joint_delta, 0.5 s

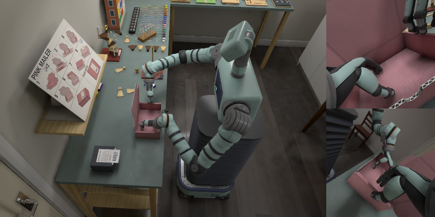R joints 45 42 -37 97 112 -87 -20, 450 -103 936, 0 7 -100, -1 100 7, 24, tips 13 21 104, 18 58 106, 3 58 106. L joints 27 24 -42 110 35 -83 87, 453 37 867, 5 -34 -94, -100 0 -5, 54, tips 15 -6 105, 18 -73 105, 4 -73 105. Torso joints 294. Base. Camera 367 849 2042, 0 -63 -78, -100 -3 2

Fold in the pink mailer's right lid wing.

R509519510510523501528488t500505500i500492500m500492500 L494498491486481521497499t491500499i500500500m498501501 B500500500
